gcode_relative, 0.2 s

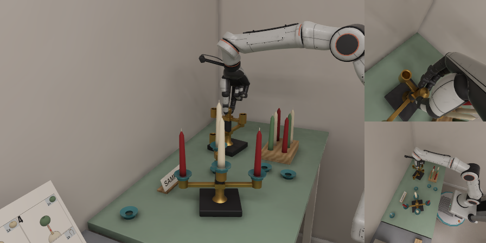R 741 -113 184, -3 19 -98, 25 -95 -19, 21, tips 23 44 176, 34 84 178, 9 88 179, -14 60 80, -31 60 72. Base. Camera 111 1088 627, 55 -76 -34, -82 -58 -3

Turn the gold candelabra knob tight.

G91 G1 X-0.2 Y0.2 Z-0.1 A0.0 B-0.1 C-20.7 S6.4
